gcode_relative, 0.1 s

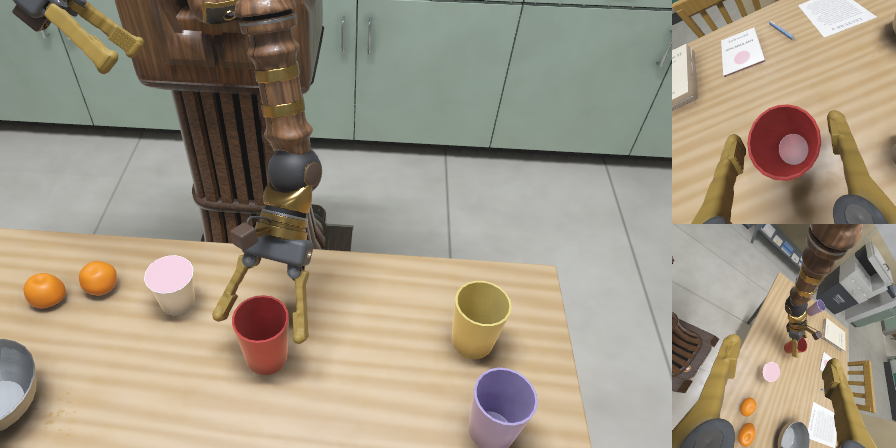R 404 -41 363, 18 75 -64, 92 10 38, 100. L 615 154 90, 72 -16 -68, -22 -98 0, 100. Camera 1069 298 785, -68 -6 -73, -9 100 0

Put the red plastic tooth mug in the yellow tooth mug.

T2 G91 G1 X0.0 Y0.0 Z0.0 A0.1 B0.0 C0.1 S70.0
